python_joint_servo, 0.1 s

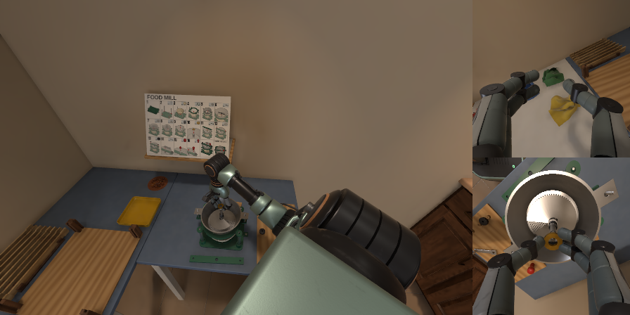R joints 11 25 99 26 -110 -1, 463 -364 238, -1 0 -100, 100 8 -1, 17, tips 0 -17 146, 12 17 147, -12 18 147. L joints -17 11 128 -31 -52 108, 507 367 364, 84 43 -34, 29 -87 -39, 32, tips 0 25 145, 12 -24 147, -12 -24 147. Torso joints 925. Base. Head -48 40. Camera 109 -64 896, 51 -57 -64, -75 -66 0
right.servo_j([0.197, 0.431, 1.726, 0.450, -1.914, -0.013])
right.gripper.move(0.017)
right.move_thumb(0.000, -0.017, 0.146)
right.move_index(0.012, 0.017, 0.147)
right.move_middle(-0.012, 0.018, 0.147)
left.servo_j([-0.304, 0.193, 2.231, -0.547, -0.904, 1.891])
left.gripper.move(0.032)
left.move_thumb(0.000, 0.025, 0.145)
left.move_index(0.012, -0.024, 0.147)
left.move_middle(-0.012, -0.024, 0.147)
torso.move(0.925)
base.move(0.000, 0.000, 0.000)
head.move(-0.844, 0.698)

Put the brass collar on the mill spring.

right.servo_j([0.177, 0.426, 1.699, 0.447, -1.865, -0.024])
right.gripper.move(0.002)
right.move_thumb(0.000, -0.010, 0.144)
right.move_index(0.012, 0.012, 0.146)
right.move_middle(-0.012, 0.012, 0.146)
left.servo_j([-0.305, 0.192, 2.232, -0.548, -0.904, 1.890])
left.gripper.move(0.033)
left.move_thumb(0.000, 0.026, 0.145)
left.move_middle(-0.012, -0.025, 0.147)
